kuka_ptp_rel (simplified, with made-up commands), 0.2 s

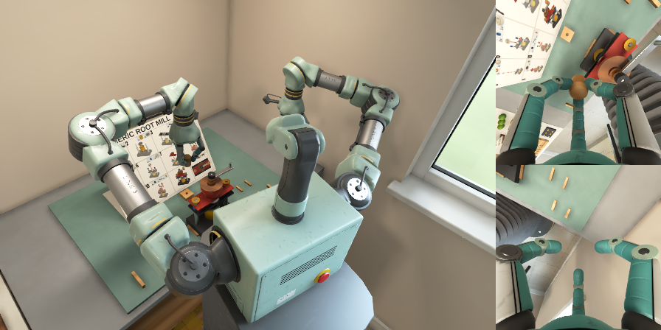R joints 117 60 -101 105 -116 122 -100, 447 -346 282, 0 0 -100, 23 -97 0, 55, tips 0 -36 136, 30 18 137, -31 18 137. L joints 114 18 -101 94 -100 104 -64, 479 40 276, 0 1 -100, -27 -96 -1, 19, tips 0 19 145, 16 -9 145, -14 -8 146. Torso joints 378. Base. Camera -292 333 986, 61 -43 -67, -52 -85 6

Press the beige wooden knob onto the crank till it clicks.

R: PTP_REL {A1 0.00, A2 -0.06, A3 0.01, A4 0.02, A5 0.00, A6 0.01, A7 0.06}
R: GRIP(55.3)
L: PTP_REL {A1 0.67, A2 -6.96, A3 2.50, A4 -2.99, A5 1.24, A6 0.94, A7 7.52}
L: GRIP(4.3)
